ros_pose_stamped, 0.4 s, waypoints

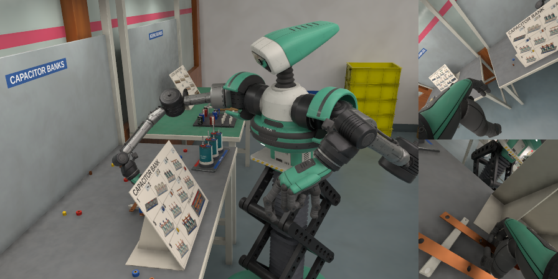R 439 -337 10, 1 0 -100, -63 77 0, 4, tips 18 33 107, 18 59 108, 6 43 67, -10 40 60, -21 39 54. L 519 418 345, 0 -1 -100, -76 65 -1, 73, tips 15 -3 125, 24 -91 126, 6 -91 126, -10 -40 66, -21 -39 59. Base. Camera 1099 839 784, -60 -72 -36, -76 65 -3
right_pose: {position: {x: 0.4388, y: -0.3371, z: 0.0100}, orientation: {x: -0.337, y: 0.942, z: -0.001, w: 0.005}}
right_gripper: {position: 0.0036}
right_thumb: {thumb_x: 0.0176, thumb_y: 0.0325, thumb_z: 0.1066}
right_index: {index_x: 0.0181, index_y: 0.0591, index_z: 0.1084}
right_middle: {middle_x: 0.0065, middle_y: 0.0432, middle_z: 0.0674}
right_ring: {ring_x: -0.0096, ring_y: 0.0401, ring_z: 0.0597}
right_little: {little_x: -0.0212, little_y: 0.0394, little_z: 0.0545}
left_pose: {position: {x: 0.5189, y: 0.4183, z: 0.3448}, orientation: {x: -0.420, y: 0.907, z: -0.003, w: 0.000}}
left_gripper: {position: 0.0730}
left_thumb: {thumb_x: 0.0149, thumb_y: -0.0029, thumb_z: 0.1247}
left_index: {index_x: 0.0241, index_y: -0.0908, index_z: 0.1256}
left_middle: {middle_x: 0.0059, middle_y: -0.0909, middle_z: 0.1255}
left_ring: {ring_x: -0.0098, ring_y: -0.0405, ring_z: 0.0659}
left_little: {little_x: -0.0211, little_y: -0.0395, little_z: 0.0589}
base: {forward: 0.0000, left: 0.0000, turn_left: 0.000}

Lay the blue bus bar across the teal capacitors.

right_pose: {position: {x: 0.4375, y: -0.3376, z: 0.0163}, orientation: {x: -0.336, y: 0.942, z: -0.001, w: 0.005}}
right_gripper: {position: 0.0005}
right_thumb: {thumb_x: 0.0186, thumb_y: 0.0405, thumb_z: 0.1026}
right_index: {index_x: 0.0201, index_y: 0.0501, index_z: 0.1034}
right_middle: {middle_x: 0.0065, middle_y: 0.0437, middle_z: 0.0639}
right_ring: {ring_x: -0.0106, ring_y: 0.0419, ring_z: 0.0562}
right_little: {little_x: -0.0214, little_y: 0.0410, little_z: 0.0517}
left_pose: {position: {x: 0.5192, y: 0.4182, z: 0.3447}, orientation: {x: -0.420, y: 0.907, z: -0.003, w: 0.000}}
left_gripper: {position: 0.0728}
left_thumb: {thumb_x: 0.0150, thumb_y: -0.0031, thumb_z: 0.1247}
left_middle: {middle_x: 0.0059, middle_y: -0.0910, middle_z: 0.1255}
left_ring: {ring_x: -0.0099, ring_y: -0.0405, ring_z: 0.0659}
left_little: {little_x: -0.0216, little_y: -0.0395, little_z: 0.0583}
